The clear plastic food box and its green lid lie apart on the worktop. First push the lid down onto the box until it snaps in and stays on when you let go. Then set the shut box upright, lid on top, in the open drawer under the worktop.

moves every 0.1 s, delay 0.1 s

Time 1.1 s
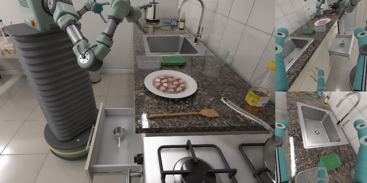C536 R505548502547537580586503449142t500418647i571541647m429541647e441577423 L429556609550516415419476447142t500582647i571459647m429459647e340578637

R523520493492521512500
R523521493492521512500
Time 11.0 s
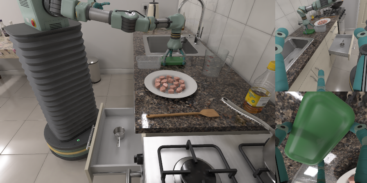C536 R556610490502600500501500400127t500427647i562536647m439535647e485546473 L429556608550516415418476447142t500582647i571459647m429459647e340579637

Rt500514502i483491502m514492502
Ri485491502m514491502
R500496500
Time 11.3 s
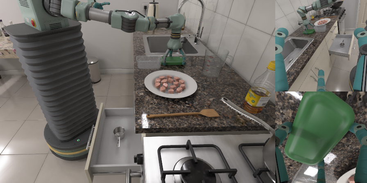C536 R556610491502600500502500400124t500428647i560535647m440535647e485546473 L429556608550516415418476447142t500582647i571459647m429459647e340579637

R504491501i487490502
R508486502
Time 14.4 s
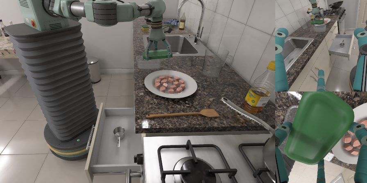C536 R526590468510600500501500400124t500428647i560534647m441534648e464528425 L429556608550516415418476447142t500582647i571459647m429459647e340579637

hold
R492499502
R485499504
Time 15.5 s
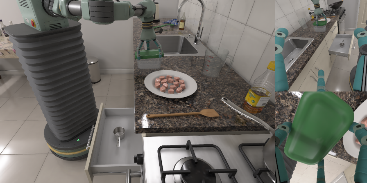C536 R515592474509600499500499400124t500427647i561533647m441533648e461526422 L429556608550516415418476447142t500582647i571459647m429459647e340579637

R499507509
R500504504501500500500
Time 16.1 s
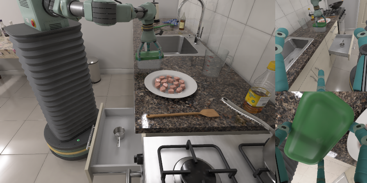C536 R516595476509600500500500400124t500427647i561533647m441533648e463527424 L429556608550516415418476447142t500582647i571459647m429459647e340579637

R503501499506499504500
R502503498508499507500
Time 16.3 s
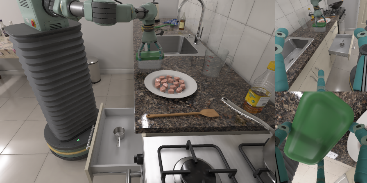C536 R517595476508600502500502400124t500427647i560533647m440533648e463527424 L429556608550516415419476447142t500582647i571459647m429459647e340579637

R500504498510499506500
R499504498509500504500
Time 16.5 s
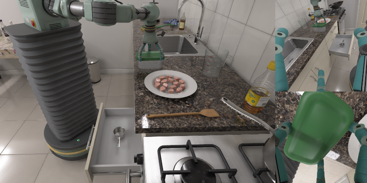C536 R517596476504600507500507400124t500427647i560533647m440533647e463527424 L429556609550516415419476447142t500582647i571459647m429459647e340579637

R498503500507500502500
R498501503
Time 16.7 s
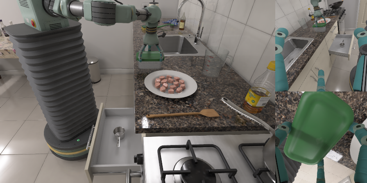C536 R517597476502599512500512401124t500427647i560533647m440533647e463527424 L429556608550516415419476447142t500582647i571459647m429459647e340579637

R498499505
R498499506500500500500
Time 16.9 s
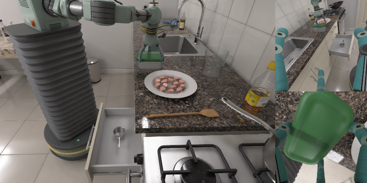C536 R517597477501599514500514401124t500427647i560533647m440533647e462527423 L429556608550516415418476447142t500582647i571459647m429459647e340579637

R498499506496500500500
R499500505492500499500
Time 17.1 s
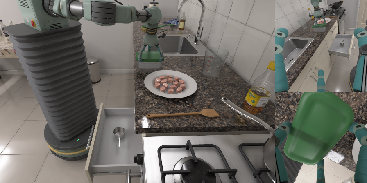C536 R517597478501599514500514401124t500427647i560533647m440533647e463527424 L429556608550516415418476447142t500582647i571459647m429459647e340579637

R499502504489500499500
R499503503488500499500
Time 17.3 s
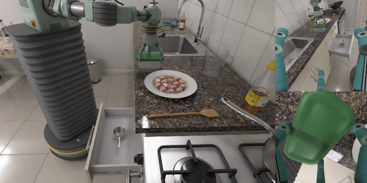C536 R517598478501600510500510400124t500427647i560533647m440533647e464528425 L429556608550516415419476447142t500582647i571459647m429459647e340579637

R498504502490500500500i489489502
R498504501
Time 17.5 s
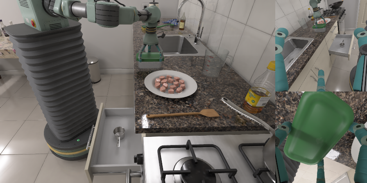C536 R517598479501600503500503400124t500427647i560533647m440533647e465529427 L429556609550516415419476447142t500582647i571459647m429459647e340579637

R498503500497500500500
hold
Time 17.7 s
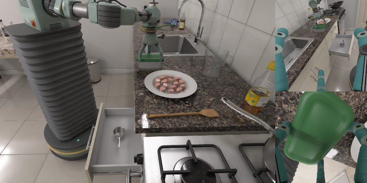C536 R517599479501600500500500400124t500427647i561533647m440533647e467531428 L429556609550516415419476447142t500582647i571459647m429459647e340579637

hold
hold
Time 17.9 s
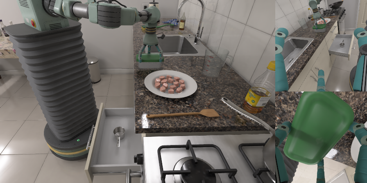C536 R517600479502600499500499400124t500427647i561533647m441533647e467531429 L429556608550516415418476447142t500582647i571459647m429459647e340579637

hold
R499501500499500500500t500523502i479483501m520484501
R499503500t500533501i467476498m532477498
R498506500i466476498m533476498
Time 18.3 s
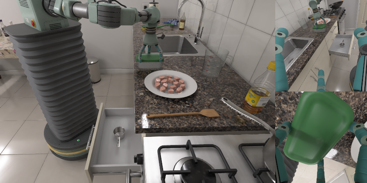C536 R517600479502600499500499400123t500427647i560532647m441532648e467531429 L429556608550516415418476447142t500582647i571459647m429459647e340579637

R498509500t500533501
R498511500t500532501
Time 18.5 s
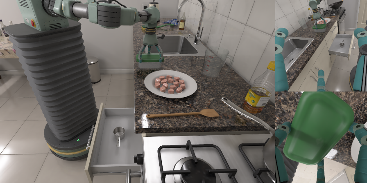C536 R517600479502600499500499400122t500428647i560533647m441532647e467531429 L429556608550516415418476447142t500582647i571459647m429459647e340579637

R499513500
R499515500t500531501i462480498m537480498
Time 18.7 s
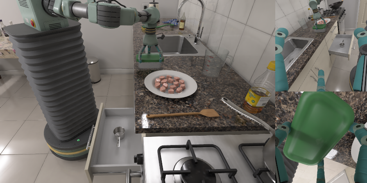C536 R517600479502600499500499400122t500428647i560533647m441532647e467531429 L428556609550516415418476447142t500582647i571459647m429459647e340579637

R499516499
hold
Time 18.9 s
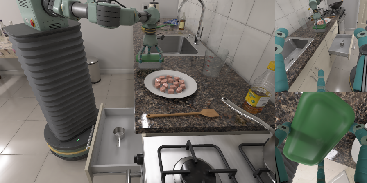C536 R517601479502600500500500400122t500428647i560533647m441533647e467531429 L428556609550516415418476447142t500582647i571459647m429459647e340579637

hold
hold
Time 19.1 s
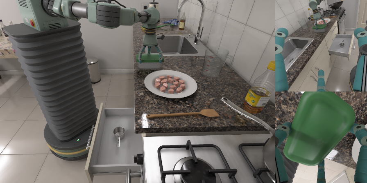C536 R517601479502600500500500400122t500429647i559535647m442534647e467531429 L428556609550516415418476447142t500582647i571459647m429459647e340578637

R499515498
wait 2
R499511499t500515502i481488502m519489502
R499506499t500499500i500499500m500500501
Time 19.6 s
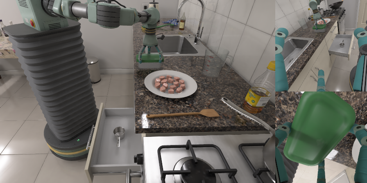C536 R517601479502600500500500400122t500429646i558535647m442534647e467531429 L428556609550516415418476447142t500582647i571459647m429459647e340578637

R499502500t500499500i502500500m498501500
R500496500t500498500i508501499m496500500
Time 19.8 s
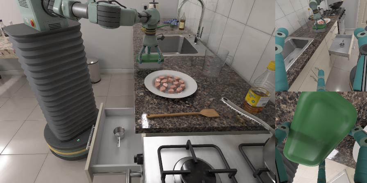C536 R516601479501600499499499400119t500428646i553536648m443536647e468532429 L428556609550516415418476447142t500582647i571459647m429459647e340579637

R499492500t500498500i507502500m496501500
Rt500493500i510504500m492503500
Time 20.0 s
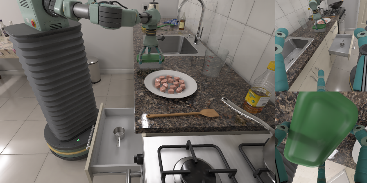C536 R517602479501600499500499400126t500426646i559536647m441536647e468532429 L429556608550516415419476447142t500582647i571459647m429459647e340579637

Rt500494501i510504500m490505500
Rt500494500m492504499
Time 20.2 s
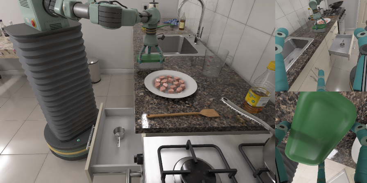C536 R517601479501600499500499400136t500422646i565539647m436538648e467531429 L429556608550516415419476447142t500582647i571459647m429459647e340579637

Rt500497500i504501499
Rm498500499
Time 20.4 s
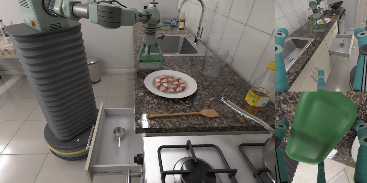C536 R517600479501600498500498400142t500419647i570541647m431541647e467531429 L429556609550516415418476447142t500582647i571459647m429459647e340579637

hold
Rm499500500
